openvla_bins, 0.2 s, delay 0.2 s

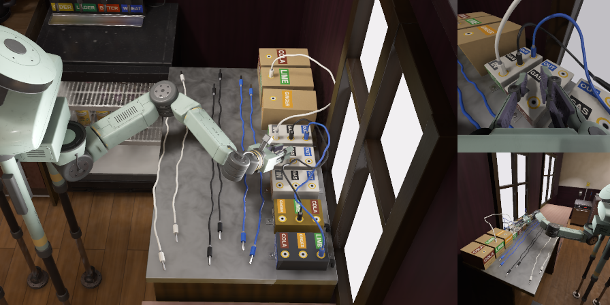R 179 -7 1826, 65 -20 74, 70 53 -47, 24. Base. Camera 1433, 3 -67 -74

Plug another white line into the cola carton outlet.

102 130 122 118 116 125 50 128 128 128
